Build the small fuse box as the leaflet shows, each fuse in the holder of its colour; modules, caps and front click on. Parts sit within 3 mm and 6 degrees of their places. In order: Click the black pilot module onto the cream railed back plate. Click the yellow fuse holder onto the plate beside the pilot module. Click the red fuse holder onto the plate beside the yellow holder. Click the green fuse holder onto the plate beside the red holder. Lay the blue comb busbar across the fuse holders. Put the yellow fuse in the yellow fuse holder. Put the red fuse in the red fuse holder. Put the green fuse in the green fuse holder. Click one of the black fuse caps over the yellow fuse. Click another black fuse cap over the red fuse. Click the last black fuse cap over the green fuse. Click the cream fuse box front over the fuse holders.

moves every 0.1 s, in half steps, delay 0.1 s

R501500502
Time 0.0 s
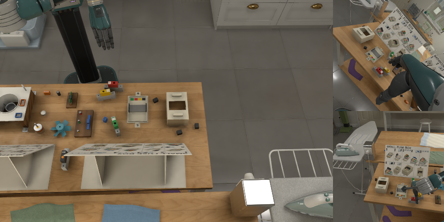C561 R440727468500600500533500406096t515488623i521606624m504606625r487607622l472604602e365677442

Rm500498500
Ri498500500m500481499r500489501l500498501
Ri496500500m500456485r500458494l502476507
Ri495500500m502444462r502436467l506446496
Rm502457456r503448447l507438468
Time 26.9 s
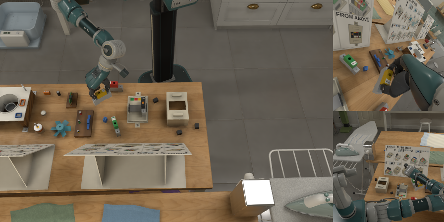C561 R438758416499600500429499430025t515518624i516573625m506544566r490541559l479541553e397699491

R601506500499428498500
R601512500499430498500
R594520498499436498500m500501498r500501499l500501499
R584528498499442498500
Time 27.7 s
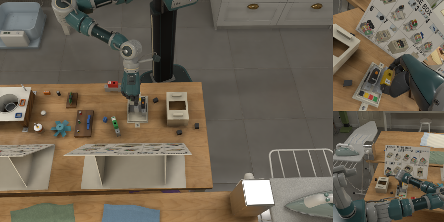C561 R471767415499600500503500400026t515518624i516573625m506545562r490542557l478542551e401707483

R503510503
hold
hold
hold
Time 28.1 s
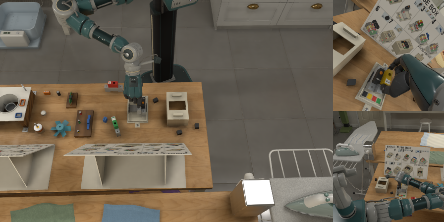C561 R473770415500600500506500400026t515518624i516573625m506545562r489542556l478542551e401708483

R503504501498502501500
R503510503498504501500
R503516503
R502518504
R501520502
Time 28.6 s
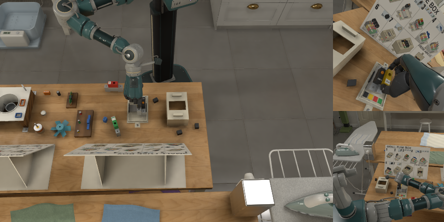C561 R473772415499600499504499400026t515518624i516573625m506545562r489542556l478542551e401710482

R501520502
R502518504500502500500
R502520504500502500500
R501524502
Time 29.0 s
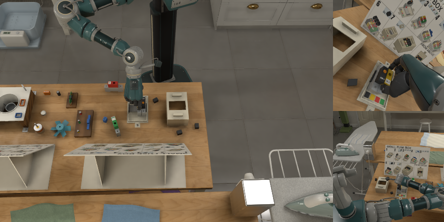C561 R473776415500600498503498400026t515518624i516573625m506545562r489542556l478542551e402711481

R499524503
hold
hold
R501514502
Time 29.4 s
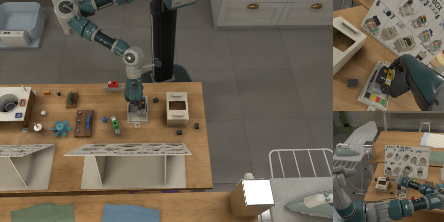C561 R473776415500600498503498400026t514518624i516572625m506545562r489542556l478542551e402711481

R499504503
R501500502
R501496502
R502496504
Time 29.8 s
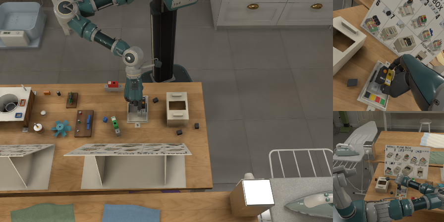C561 R473776415500600499503499400026t515517624i516572625m506545562r489542556l478542551e402711481

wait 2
Rt500508499i500493499
R501500502t500499500i500499500
Ri500501500
Rt500498500i500502500
Rt500498500i500502500
R501496502t500497500i500503500
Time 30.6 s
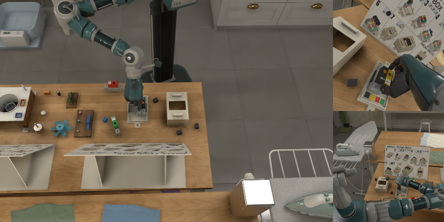C561 R473776415500600499503499400030t515515624i516575625m506545562r489542556l478542551e402711481

R502480504t500493500i500509500m500499504r500500503l501498502
R500460504500498500500t501490500i500512500m500499506r500499504l500499503
R494450511500488500500t501492500i500510500r501497504l501498505
R484450519500472500500m500500506r500499505l500499503
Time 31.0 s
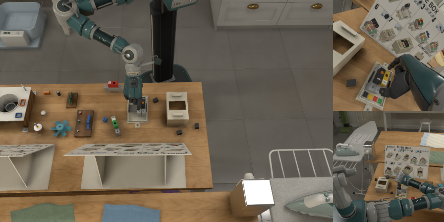C561 R472769416500600499507499400044t515506625i516586626m506544567r490541560l478541554e400707484

R467464531500452500500t500499500m500500506l501498504
R458480539502438499500m500500505r500500504e478412584
R458490539502440499500i499501500m500500503r500500502l501499503e492418570
R463494532499448498500r500500502l500500502
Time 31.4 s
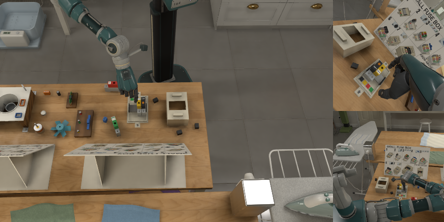C561 R465764422499600500540500409046t515505624i516588626m506544573r490540564l479539558e397694495

R469496530499452498500m500500501
R470496527499454498500r500500501e497486536
R468498528500452500500e488522535
R467500531500450500500e484542535
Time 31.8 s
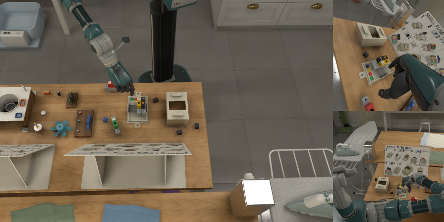C561 R457763427499600499569500428046t515505625i515588626m506544574r490540566l478539560e396684505

R463502537502442499500e487542527
R458504541500432500500e490538519
R458506541500432500500e493534509
R463512537500438500500
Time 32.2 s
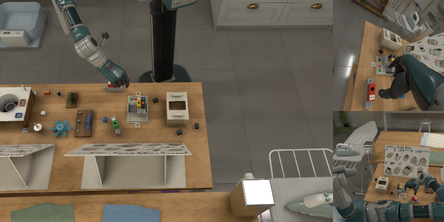C561 R447764436500600499595500470046t515505625i515588626m506544574r490540566l478539560e393693512

R469518530500448500500
R475522523501460502500
R486522514501476502500
R495520509501488502500
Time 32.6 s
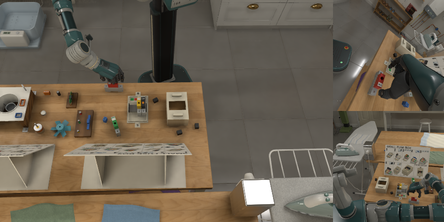C561 R442768440500600499600500498046t515505625i515588626m506544574r490540566l478539560e393695511

R498512505
hold
hold
hold
R502514499t500504500i500496500
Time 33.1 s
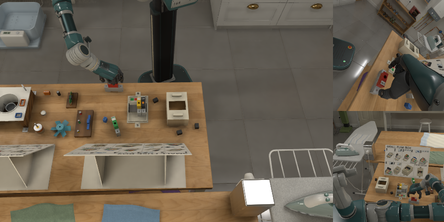C561 R441770441499600499600501501046t515505625i515588626m506544574r490540566l478539560e393696510

R502528499
R502530499t500504500i500496500
R503524501t500504500i500496500
R503516503i500496500
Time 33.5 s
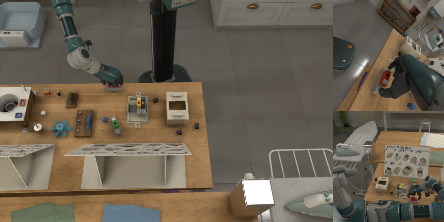C561 R441776440499600499600501501039t515509625i515584626m506544574r490540566l478539560e393697508

R503510501t500503500i500495500
Rt500503500i500495500
Rt500503500i500495500
Rt500504500i500495500
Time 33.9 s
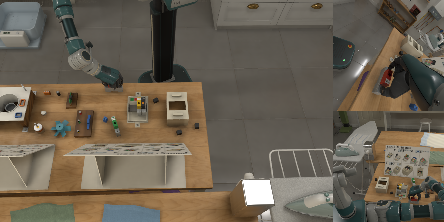C561 R441777440499600499600501501033t515513624i515578626m506544574r490540566l478539560e393697507

Rt500504500i500494500
Rt500504500i500494500
R501498502t500504500i500494500
R501486502t500502499i500496499
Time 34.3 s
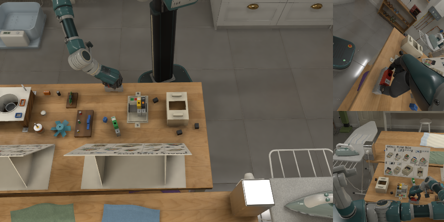C561 R441777440499600499600501501028t515516625i515574626m506544574r490540566l478539560e393697507

R504472500500504500500t500508499i501491498m500500498r500500498l500500498
R512452493500518500500t501514498i502487497m500500497r500500497l501500497
R521438483500532500500t501516498i502487497m500500497
R530440473500548500500t501516498i502486497m500500497r500500497l501501497
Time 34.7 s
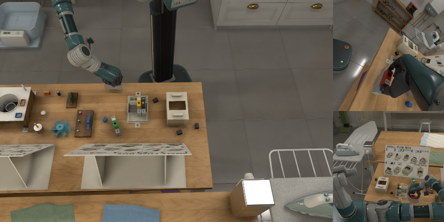C561 R442770439499600499600501492026t515517624i515572625m506544572r490540564l479539557e393696509

R536450466502562499500i501485497m500500497r500500497
R541464462502568499500m500500497l501501498
R541474462501568502500m500500497r500500497l500500498
R540480464501566502500
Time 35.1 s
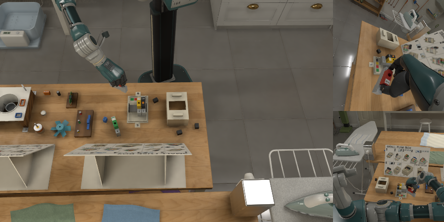C561 R451760430499600500583501444026t515517625i514572625m506544568r490540560l479540554e394690511

R536484466498562501500m500500497r500501497l500500498
R535490469498558501500
R535494469500558500500m500500497r500501498l500501498
R537496468499560498500
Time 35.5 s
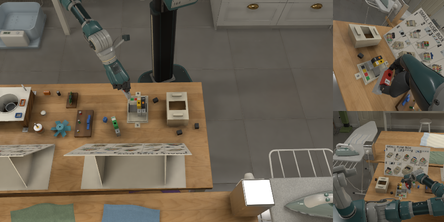C561 R459757423499600501552501414026t515517625i514572625m506544565r490541557l479540552e395687504

R539496463498564501500e506540439
R538504465498562501500m500501499r499501499l500501499e512556428
R529524471498550501500
R520542481498534501500
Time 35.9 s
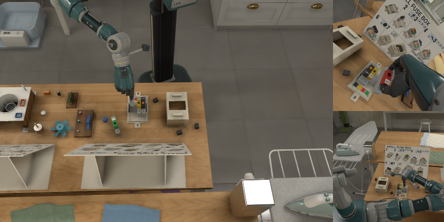C561 R466759416500600500512500401026t515517625i514572625m506544563r490542556l478542551e398698491

R510550494498518501500
R503546503
R500534504
R502518504
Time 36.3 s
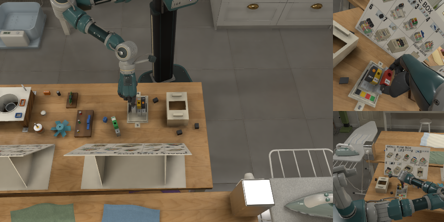C561 R467768415500600499504499400026t515517625i514572625m506545563r490542556l478542551e399703487

R503508501
hold
hold
hold
R506500504500498500500
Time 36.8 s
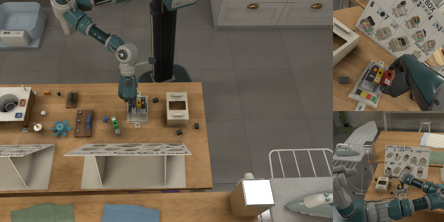C561 R467770414500600499504499400026t515517625i514572625m506545563r490542556l478542551e399704486

R510502504
R508504503500498500500
R503506503
R501512502
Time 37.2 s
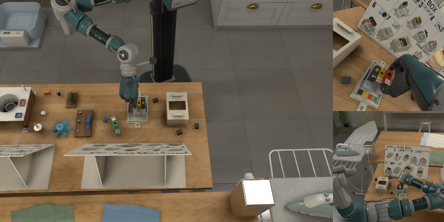C561 R468771415500600500506500400026t515517625i514572625m506545563r490542556l478542551e400705485

R501518502
R501520502
R503518503
R503518503
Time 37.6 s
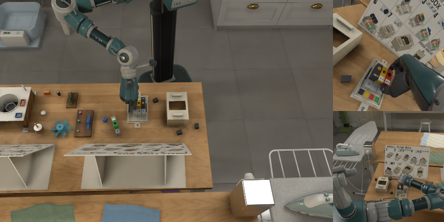C561 R468775415500600500505500400026t515517625i514572625m506545563r490542556l478542551e400706485

R502520504
R502522504
R502524504501500502500
R501524502
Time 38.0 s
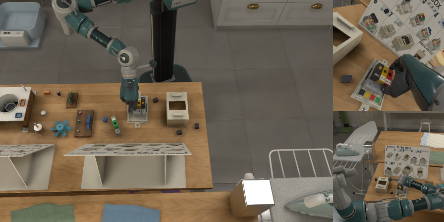C561 R468776415500600499506499400026t514517624i514571625m506545563r490542556l478542551e400707484

R501522502
R501514502
R502506504
R502500504
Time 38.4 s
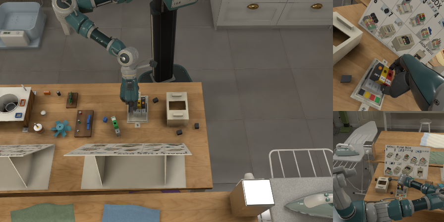C561 R468776415500600499506499400026t514517624i514571625m506545563r490542556l478542551e400707484

R502496504
R502496504
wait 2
Rt500508499i501492499
R503500503t500499500i500499500
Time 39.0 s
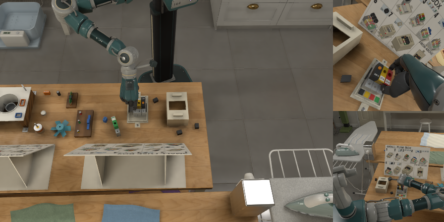C561 R468775415499600499506499400027t514516625i514572626m506545563r490542556l478542551e400706485

Ri500501500
Rt500498500i500501500
Rt500498500i500502500
R501496502t500497500i500502500
R501480502t501493500i501510500m500499504r500500503l500499503
R499456503t501489500i501514500m500499507r500499504
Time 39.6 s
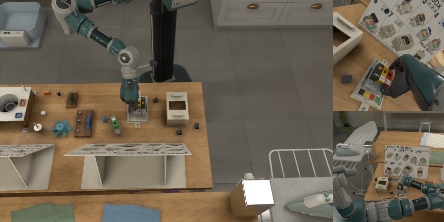C561 R468774415499600499506499400033t514512625i514577626m506544564r490542557l478542551e400706485

R498432501500498500500t501492500m500498507r501497505l501498506
R489420489500494500500t500496500m500500506r500499506l501499503
R462442455500482500500i500501500m500500504l500500503
R433478419500470500500m500501503r500501503l500500502
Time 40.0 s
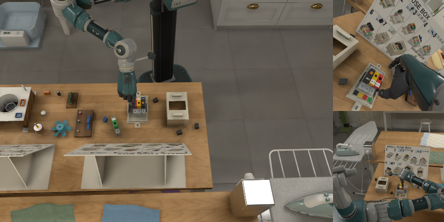C561 R465760410499600499512499401046t515505625i515588626m506543572r490540563l478540556e399701488

R424506410500466500500t500501500r500500502
R433522419499470498500m500500501r500500502
R451534442499476498500m500500501l501500501
R468538463498484501500r500500501
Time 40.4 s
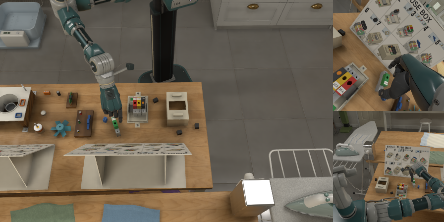C561 R451764393500600500533500406046t515505625i515588626m506543574r490540566l478540558e399704486

R484530483
R494522496498498501500l500499501
R501512502
hold
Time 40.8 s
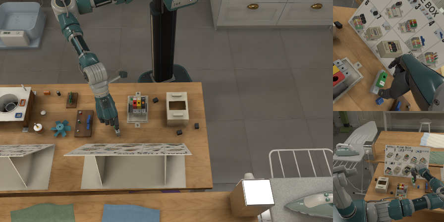C561 R448769390500600499536499407046t515505625i515588626m506544574r490540566l479539559e400706484

R501498502
hold
R501500502t500502500i500499500
R501514502t500504500i500497500
R503528503501498502500
R503530503t500504500i500497500
